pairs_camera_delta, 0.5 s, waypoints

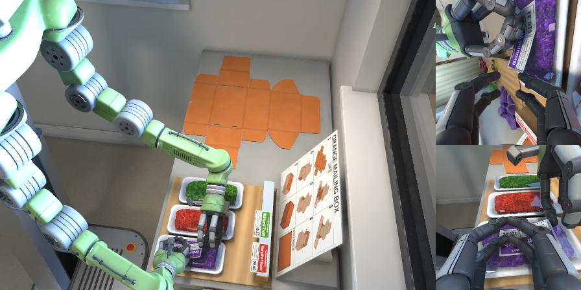R -124 314 1403, 16 -26 95, 98 15 -12, 0, tips 18 -9 146, 18 4 146, -18 6 145, -18 -7 145. L -27 304 1376, -12 97 -21, 25 23 94, 29, tips 19 23 146, 18 -22 147, -18 -22 146, -18 21 147. Base. Camera 2104, 1 -66 -75

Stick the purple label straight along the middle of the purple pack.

R: position x=+4 y=-5 z=-7 rotation rx=-0.1 ry=-0.5 rz=+0.2 thumb thumb_x=+0 thumb_y=+2 thumb_z=-1 index index_x=+0 index_y=-4 index_z=-1 middle middle_x=+0 middle_y=-2 middle_z=-1 ring ring_x=+0 ring_y=+3 ring_z=-1 | L: position x=+0 y=-79 z=+38 rotation rx=+0.8 ry=-1.1 rz=-0.6 grip=-2 thumb thumb_x=+0 thumb_y=-2 thumb_z=+0 index index_x=+0 index_y=+0 index_z=+0 middle middle_x=+0 middle_y=+0 middle_z=+0 ring ring_x=+0 ring_y=-1 ring_z=+0 | base forward=+0 left=+0 turn_left=+0.0
